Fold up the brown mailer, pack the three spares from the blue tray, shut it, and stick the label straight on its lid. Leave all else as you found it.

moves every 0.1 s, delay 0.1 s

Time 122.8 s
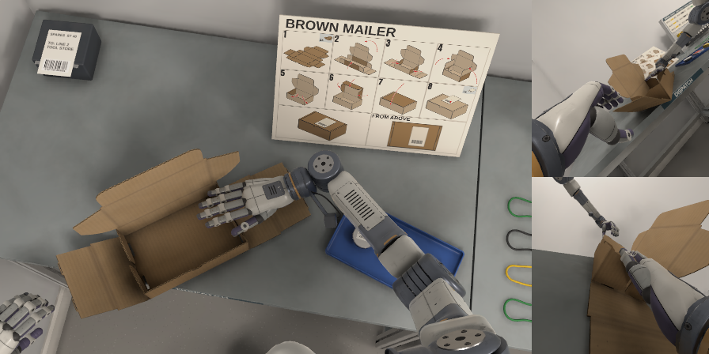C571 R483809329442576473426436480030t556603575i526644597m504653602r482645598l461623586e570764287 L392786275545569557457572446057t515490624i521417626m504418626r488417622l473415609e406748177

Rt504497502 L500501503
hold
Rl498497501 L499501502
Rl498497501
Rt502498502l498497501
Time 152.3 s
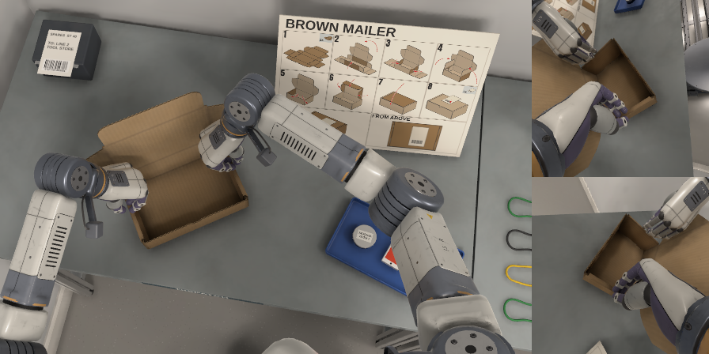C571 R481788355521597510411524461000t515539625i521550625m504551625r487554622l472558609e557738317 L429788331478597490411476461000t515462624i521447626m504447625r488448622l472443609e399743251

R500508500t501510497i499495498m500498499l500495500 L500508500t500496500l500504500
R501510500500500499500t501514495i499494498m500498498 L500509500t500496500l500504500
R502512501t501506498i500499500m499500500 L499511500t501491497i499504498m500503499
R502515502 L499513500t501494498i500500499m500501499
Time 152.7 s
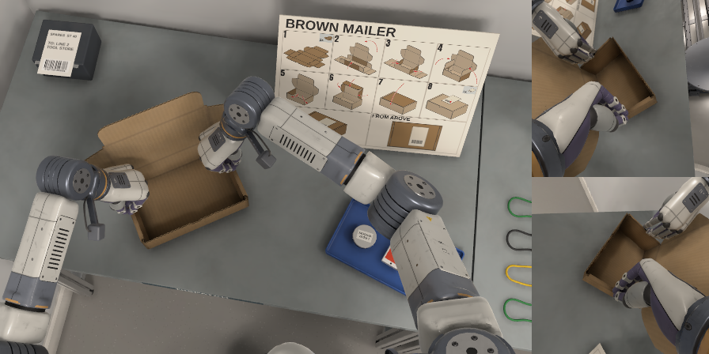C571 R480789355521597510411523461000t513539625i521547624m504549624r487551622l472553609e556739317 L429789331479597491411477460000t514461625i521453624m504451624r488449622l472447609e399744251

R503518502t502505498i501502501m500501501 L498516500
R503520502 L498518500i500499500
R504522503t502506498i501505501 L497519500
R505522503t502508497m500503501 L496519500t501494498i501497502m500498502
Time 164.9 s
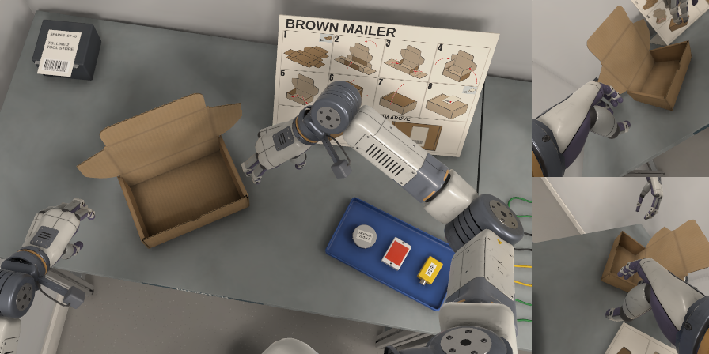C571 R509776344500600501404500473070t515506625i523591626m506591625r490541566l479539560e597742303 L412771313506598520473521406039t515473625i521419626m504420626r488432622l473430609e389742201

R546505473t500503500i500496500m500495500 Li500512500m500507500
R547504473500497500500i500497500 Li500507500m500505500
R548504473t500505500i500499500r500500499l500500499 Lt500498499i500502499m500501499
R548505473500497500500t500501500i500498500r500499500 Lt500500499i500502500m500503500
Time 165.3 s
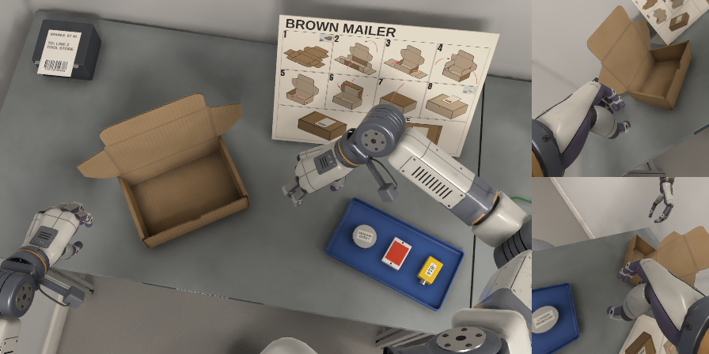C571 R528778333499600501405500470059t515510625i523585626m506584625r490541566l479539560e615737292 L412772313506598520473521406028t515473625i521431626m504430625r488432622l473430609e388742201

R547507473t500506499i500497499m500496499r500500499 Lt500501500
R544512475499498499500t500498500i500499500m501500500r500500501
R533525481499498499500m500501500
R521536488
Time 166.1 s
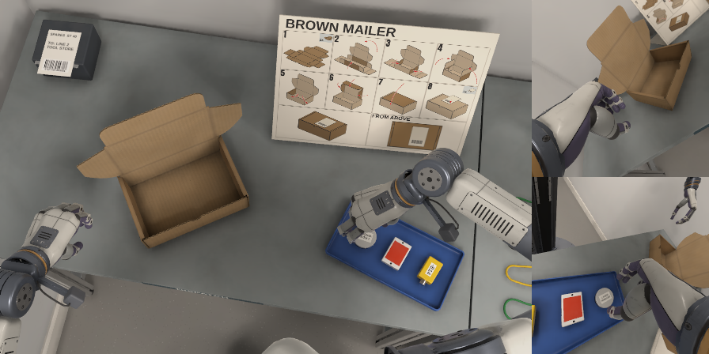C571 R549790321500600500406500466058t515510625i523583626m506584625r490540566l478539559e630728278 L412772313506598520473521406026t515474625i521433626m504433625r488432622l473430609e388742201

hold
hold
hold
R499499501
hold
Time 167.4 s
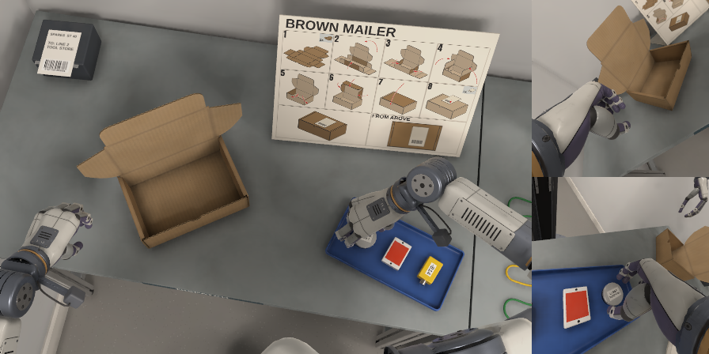C571 R550804321500600500406500466058t515510625i523583626m506584625r490540566l478539559e626735277 L412772313506598520473521406026t515474625i521433626m504433625r488432622l473430609e388742201

R500508500
hold
hold
hold
Rt500505500i500496500m500495500
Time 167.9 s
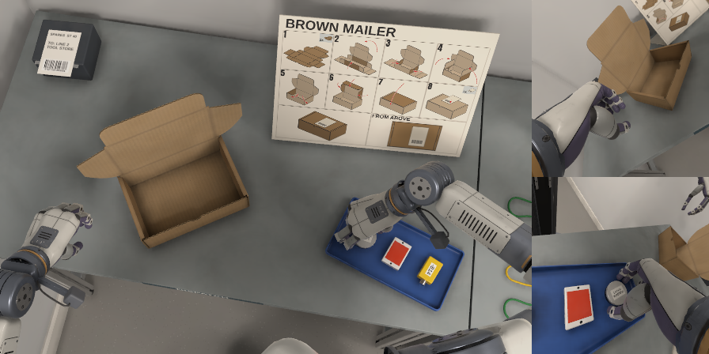C571 R550806321500600500406500466058t515510625i523583626m506583625r490540566l478539559e626736277 L412772313506598520473521406026t515474625i521433626m504433625r488432622l473430609e388742201

hold
Ri500496500m500495500
Rt500504500i500495500m500495500
Rt500504500i500495500m500495500
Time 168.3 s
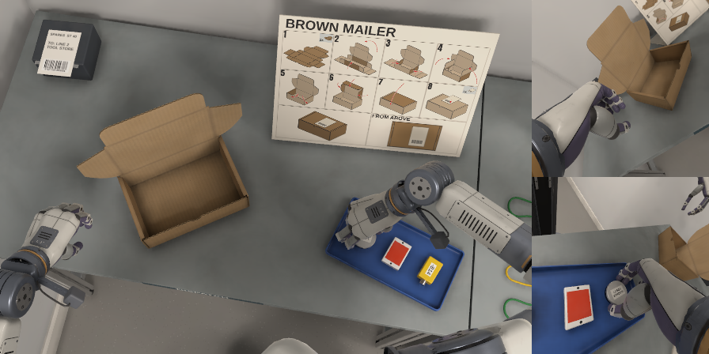C571 R550806321500600500406500466047t515515625i523578626m506577625r490540566l478539559e626736277 L412772313506598520473521406026t515474625i521433626m504433625r488432622l473430609e388742201

Rt500504500i500494500m500495500
Rt500502500i500499500m500499500
Rt501507499i500498499m500498499r500500498
Rt501512498i500496499m500496499r500500497l501500497
Rt501512498i499494499r500500497
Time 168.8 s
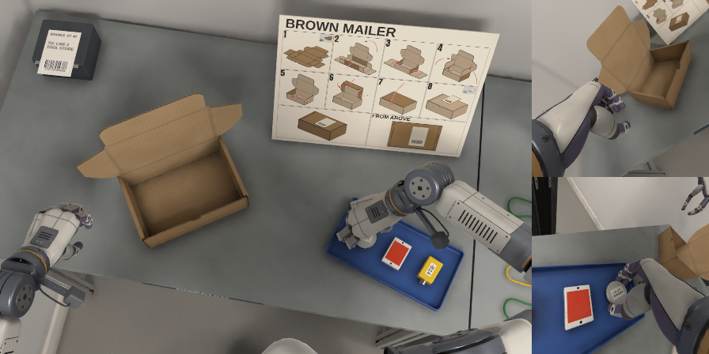C571 R550806321500600500406500466044t515516625i524576625m506576625r490540565l478539559e626736277 L412772313506598520473521406026t515474625i521433626m504433625r488432622l473430609e388742201

Rt500512498i499492499m500493498r500500497
Rr500500497l501501498
Rr500500497l501501498
Rm500494499r500500497l500500498
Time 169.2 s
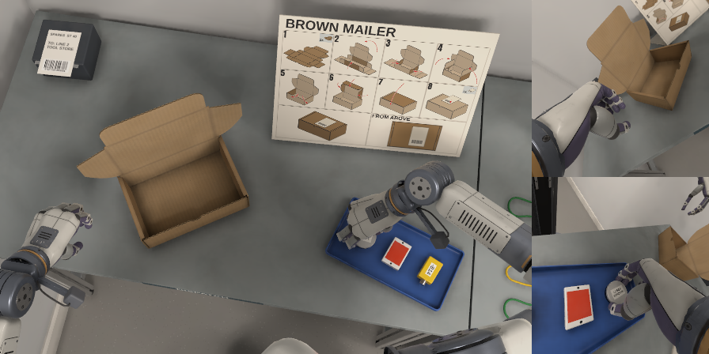C571 R550806321500600500406500466043t515517624i524575625m506575625r490540561l479540555e626736277 L412772313506598520473521406026t515474625i521433626m504433625r488432622l473430609e388742201

Rr500500497l500500498
R500499500
R500492500t501513498r500501498l500501498
R500481500
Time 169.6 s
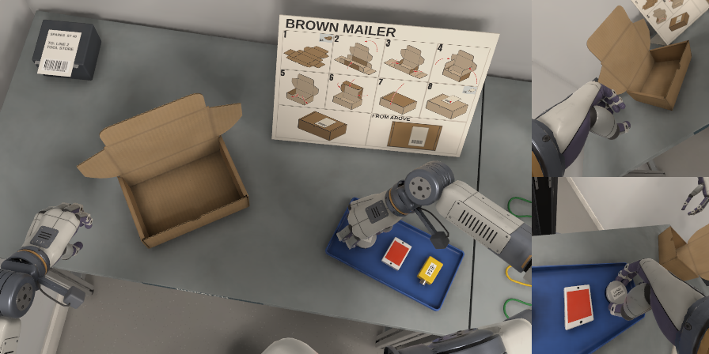C571 R550805321500600500406500466043t515517624i524575625m506575625r490540558l479540553e626735277 L412772313506598520473521406026t515474625i521433626m504433625r488432622l473430609e388742201

R500465500
R498453501t501512498r499501499l500501499
R489448502
R478453502
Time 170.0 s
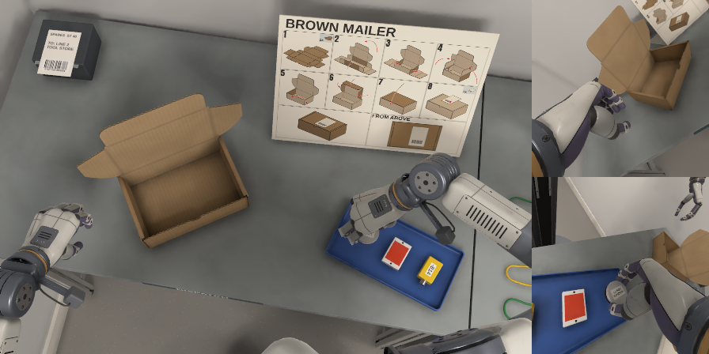C571 R548788321500600500406500466043t515517624i524575625m506575625r490542557l478542551e629729279 L412771313506598520473521406026t515474625i521433626m504433625r488432622l473430609e388742201

R463468504r500501499
R451485505
R444495506
R443498506
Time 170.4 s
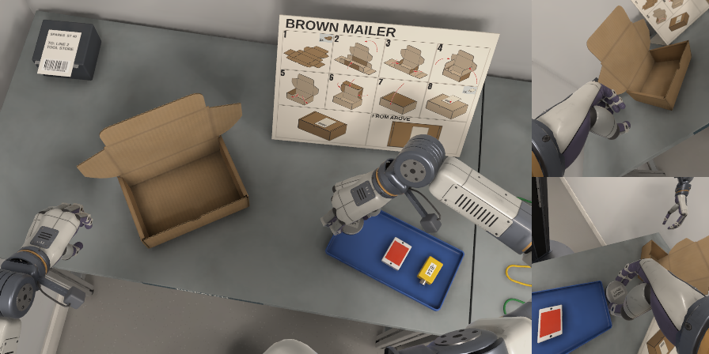C571 R531780323500600500406500466043t515517624i524575625m506575625r490542556l478542551e618737288 L412771313506598520473521406026t515474625i521433626m504433625r488432622l473430609e388742201

R444500506
R444500506
R444500505
R444500506
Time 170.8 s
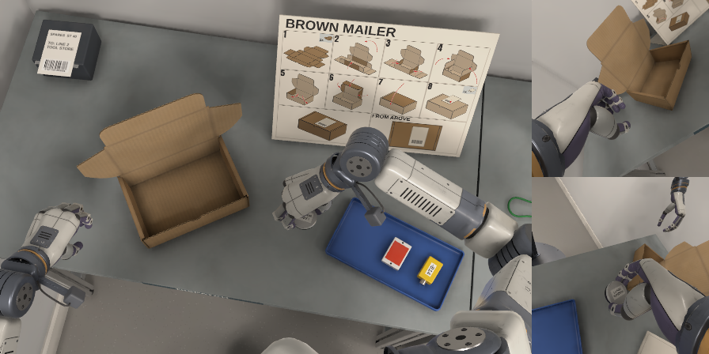C571 R511779325500600500406500466043t515517624i524575625m506575625r490542556l478542551e599746298 L412771313506598520473521406026t515474625i521433626m504433625r488432622l473430609e388742202

R444500506
R444500506
R444500505
R444499505
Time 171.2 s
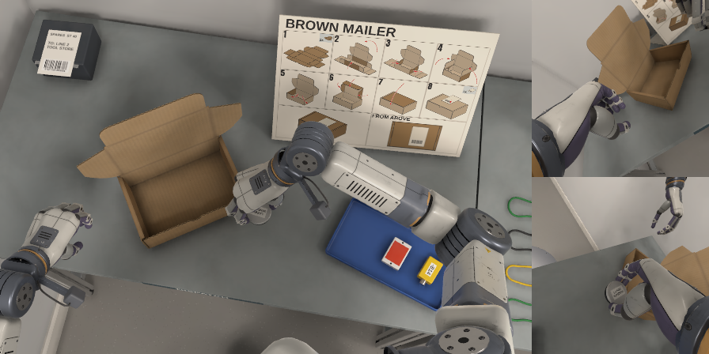C571 R486780328501600500406500466043t515517624i524575625m506575625r490542556l478542551e579749305 L412772313506598520473521406026t515474625i521433626m504433625r488432622l473430609e388742202

R445499505
R445499506
R444500506
R445502506501501501500
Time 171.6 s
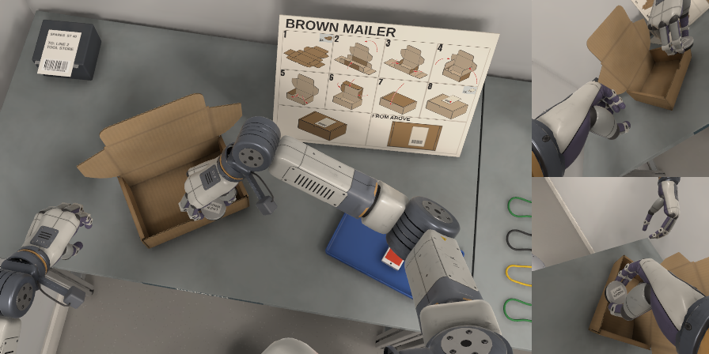C571 R467779330501600499406500466043t515517624i524575625m506575625r490542556l478542551e558748309 L412772313506598520473521406026t515474625i521433626m504433625r488432622l473430609e388742202

R452512504
R463525503t502513498r500501500
R479541502
R492549502
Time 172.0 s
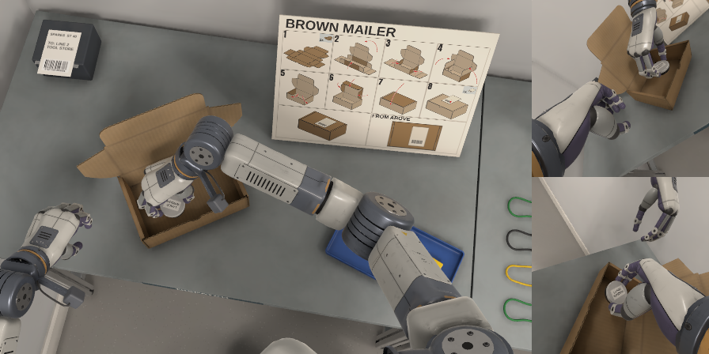C571 R448788332500600500406500467043t515517624i524575625m506575625r490543556l478542551e543746308 L412772313506598520473521406026t515474625i521433626m504433625r488432622l473430609e388742202

R501548500
R502538500
R501526499
R500516500500500500500
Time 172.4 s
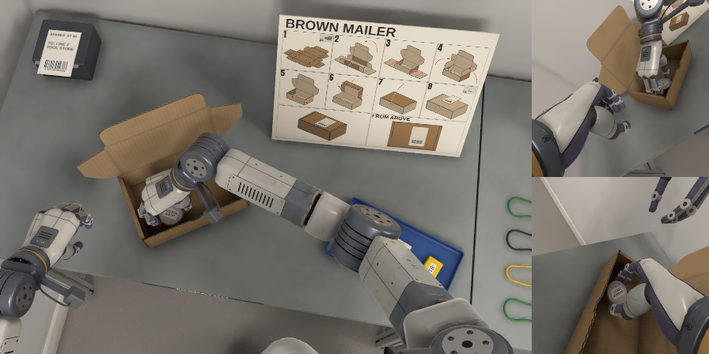C571 R448804332500600500406500467043t516517624i524575625m506575625r490543556l478542551e541750304 L412771313506598520473521406026t515474625i521433626m504433625r488432622l473430609e388742201

R500507500
hold
hold
hold
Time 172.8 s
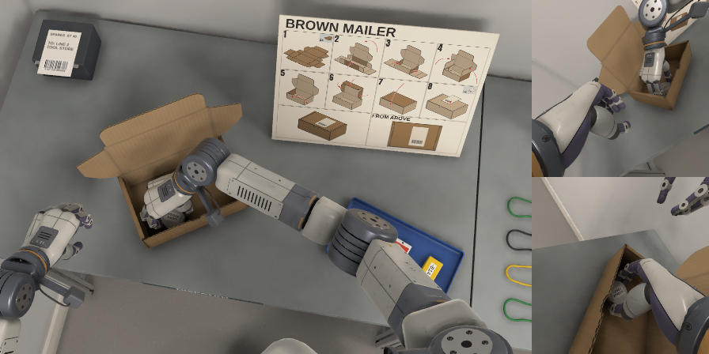C571 R448806332500600500406500467043t516517624i524575625m506575625r490543556l478542551e540750304 L412772313506598520473521406026t515474625i521433626m504433625r488432622l473430609e388742201

R500501500t500509499i499495499m500495499
Rt500503500i500498500m500498500
Rt500499500i500501500m500501500
Rt500497500i500503500m500503500
Rt500495500i500505500m500505500
Ri500506500m500506500r500498503l501498502
Rt500498500i500504500r500499503l501497503
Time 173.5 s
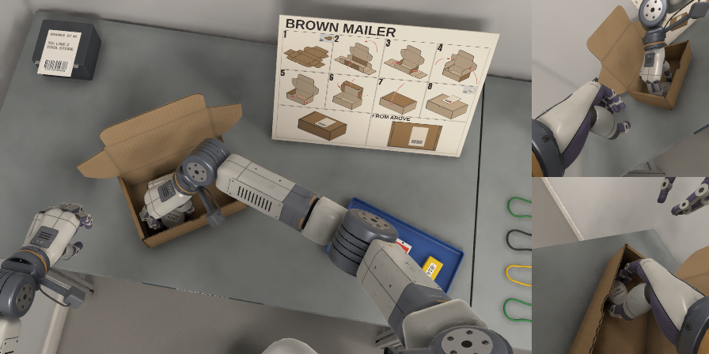C571 R448806332500600500406500467052t515512624i524579626m506579625r490543556l478542551e540750303 L412772313506598520473521406026t515474625i521433626m504433625r488432622l473430609e388742201

Rr500498506l500498505
Rt500501500r500499505
Rr500500504l500500502
Rr500500502l501500502
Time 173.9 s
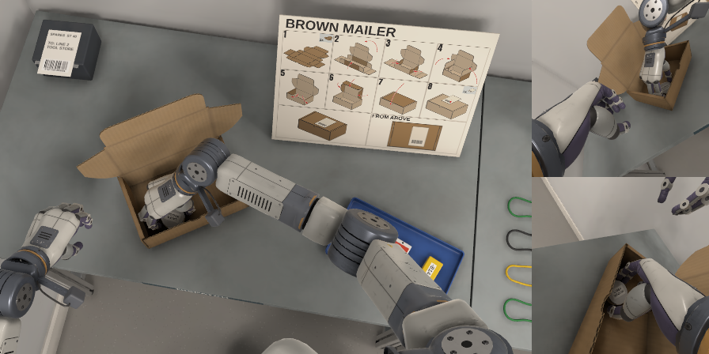C571 R448806332500600500406500467056t515511624i524582625m506582625r490541563l478539556e540750303 L412771313506598520473521406026t515474625i521433626m504433625r488432622l473430609e388742201

Rr500500502
Rl500500502
Rr500500502l500500502
R500488500t500503500i500499500m500499500
R500466500t500507500i500496500m500496500r500500499l500500499
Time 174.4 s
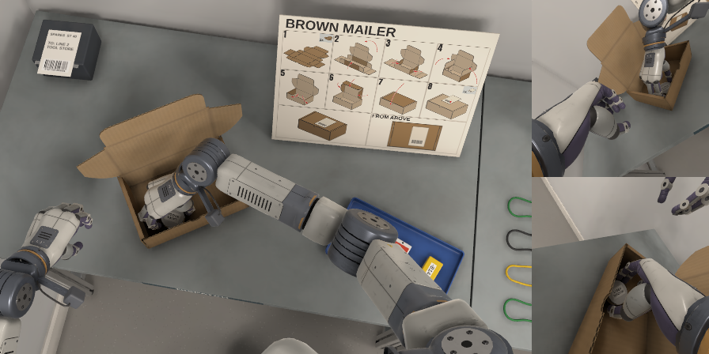C571 R448803332500600500406500467053t515513625i524582625m506582625r490541566l479539559e540750304 L412772313506598520473521406026t515474625i521433626m504433625r488432622l473430609e388742201

R500448501t500502500i500499500m500499500r500499500l501500500
R502441500t500506499i500496499m500496499r500500499l500500499
R513450498500503500500t500498500i500499500m501500500r500500501l500500501
R531465495500507500500
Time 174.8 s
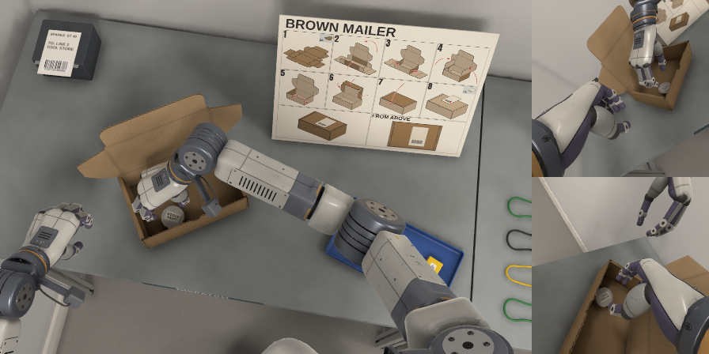C571 R451782332500600501405500469047t515517624i524578625m506579625r490540566l478539559e545746309 L412772313506598520473521406026t515474625i521433626m504433625r488432622l473430609e389742201

R548484492499510500500i500501500m500501500
R556494491499512500500
R559499491499513499500
R558501490500513499500
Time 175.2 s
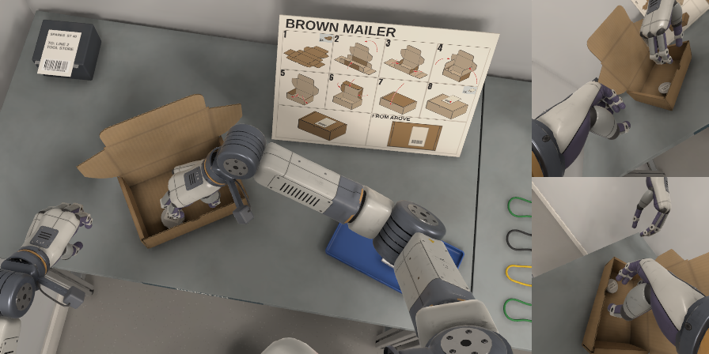C571 R470779328500600500401500483050t515514625i524579625m506579625r490540566l478539559e566751305 L412771313506598520473521406026t515474625i521433626m504433625r488432622l473430609e389742201

R557501490500513500500
R557501490500513500500
R558500490499513500500
R558500491499512499500
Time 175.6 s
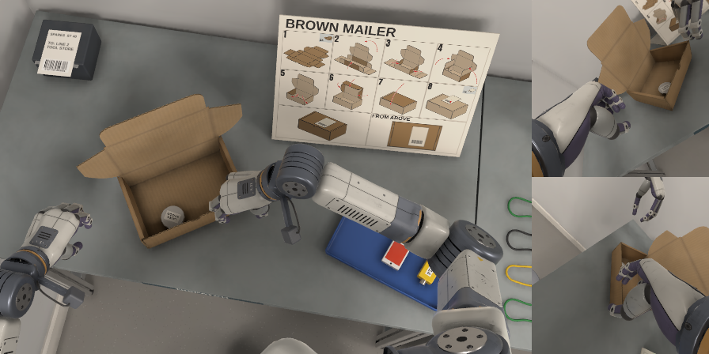C571 R496779324499600500400499504050t515514625i524579625m506580625r490540566l478539559e590753296 L412772313506598520473521406026t515474625i521433626m504433625r488432622l473430609e388742201

R558500491499512499500
R557501491500512500500
R558501490500513500500
R558501490500513499500
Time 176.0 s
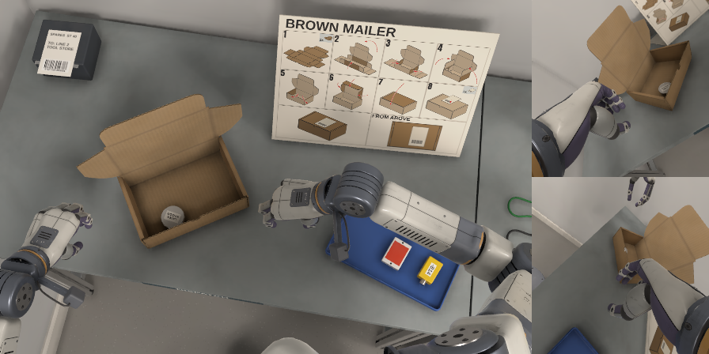C571 R516780320499600500402499519050t515514625i524579625m506580625r490540566l478539559e613745284 L412772313506598520473521406026t515474625i521433626m504433625r488432622l473430609e389742201

R557500490500513499500
R558500491500513500500
R553500491500512500500
R544500493499509500500
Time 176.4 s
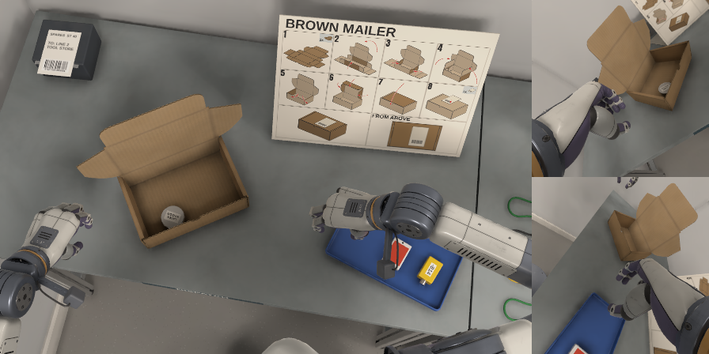C571 R541779316499600501407499537050t515514625i524579625m506580625r490540566l478539559e634725271 L412771313506598520473521406026t515474625i521433626m504433625r488432622l473430609e389742201

R538501494500508499500e525430498
R535501496500508499500e516411517
R530502496500507499500e502403534
R527503495500506500500e491419532
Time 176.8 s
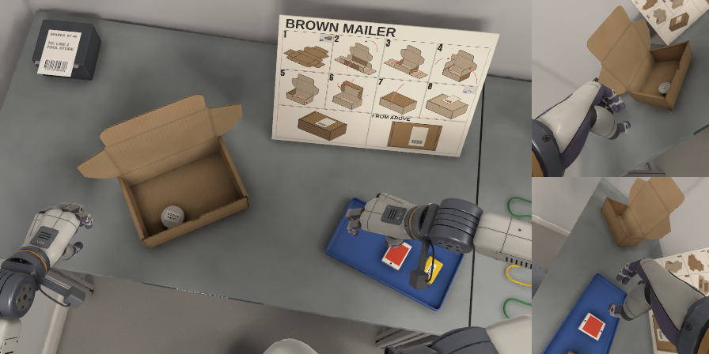C571 R554780314500600501411500546050t515514625i524579625m506580625r490540566l478539559e641692277 L412772313506598520473521406026t515474625i521433626m504433625r488432622l473430609e389742201

R527503494499506500500
R528506495499506500500
R526522496500505500500
R521535496500504500500
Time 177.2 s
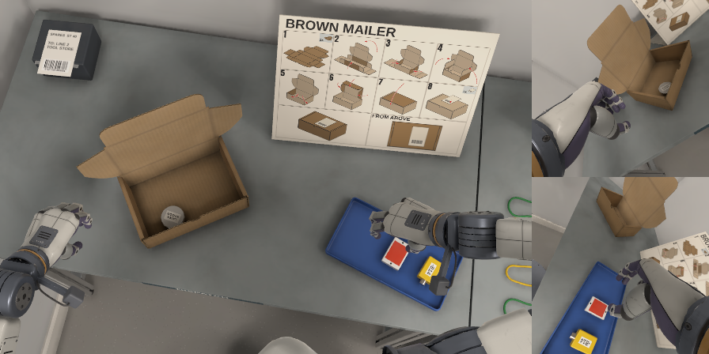C571 R563783313500600500415500552050t515514625i524579625m506580625r490540566l478539559e640679279 L412772313506598520473521406026t515474625i521433626m504433625r488432622l473430609e388743202

R511528497
hold
hold
hold
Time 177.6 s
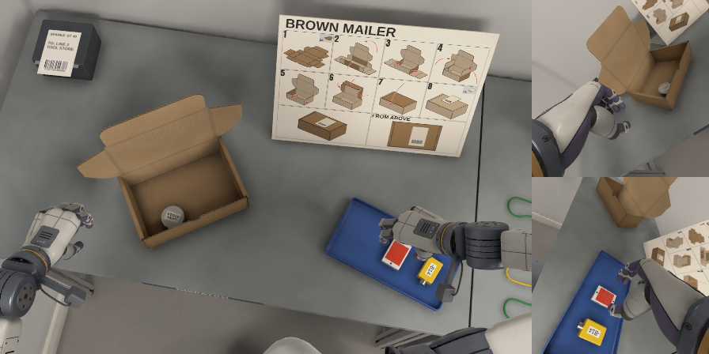C571 R566791312500600500416500554050t515514625i524579625m506580625r490540566l478539559e641685277 L412772313506598520473521406026t515474625i521433626m504433625r488432622l473430609e388743201

R500500499
hold
R501504501
R500519501
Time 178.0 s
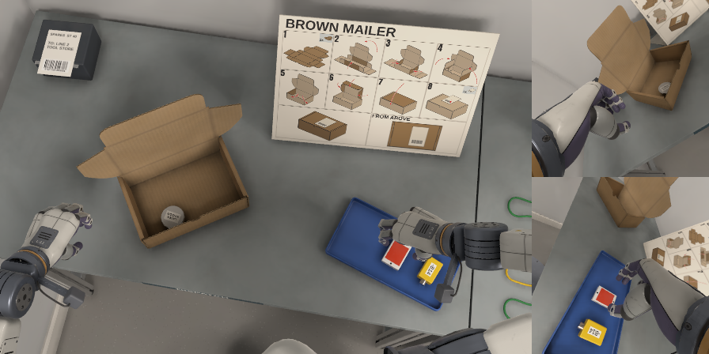C571 R566791312500600500416500554050t515514625i524579625m506580625r490540566l478539559e641685277 L412771313506598520473521406026t515474625i521433626m504433625r488432622l473430609e388743201

R500532501500501500500
R500534500
R500525501
R500518500
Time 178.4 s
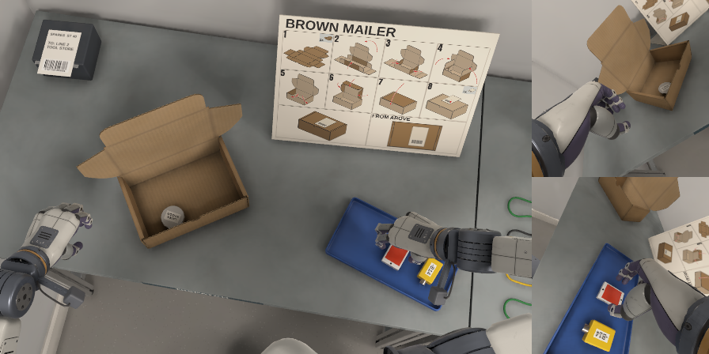C571 R566803312500600500416500555050t515514625i524579625m506580625r490540566l478539559e641698274 L412771313506598520473521406026t515474625i521433626m504433625r488432622l473430609e388743202

R499513500
R499507500
hold
R501500500
